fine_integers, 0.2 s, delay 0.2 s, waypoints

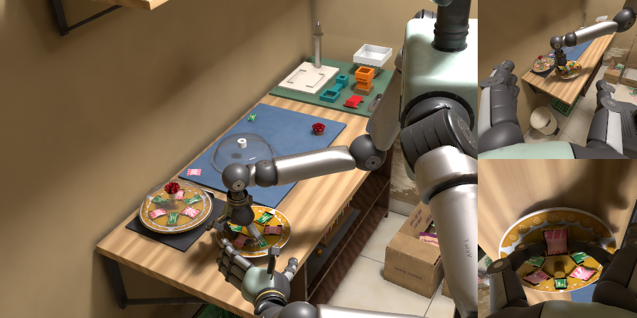R 550 -63 41, 4 -3 -100, 91 -42 5, 38, tips 0 -29 129, 23 102 129, 0 27 131, -23 100 131. L 403 310 351, 34 -91 -22, -91 -26 -32, 126, tips 0 76 145, 23 -74 147, 0 -74 147, -23 -74 147. Camera 170 1180 1230, 23 -79 -57, -97 -22 -8
55005,-6286,4093,26098,16672,247,3831,0,-2907,12874,2303,10229,12901,0,2694,13058,-2303,10032,13127,40298,31001,35052,15110,-14693,15241,12610,0,7575,14486,2303,-7410,14652,0,-7410,14652,-2303,-7410,14652

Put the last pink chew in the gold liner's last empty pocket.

53240,-10146,6592,26097,16673,257,3461,0,-2708,12873,2303,10188,12955,0,2494,13058,-2303,10086,13024,40294,30940,35071,15180,-14659,15278,12610,0,7576,14485,2303,-7410,14652,0,-7410,14652,-2303,-7410,14652
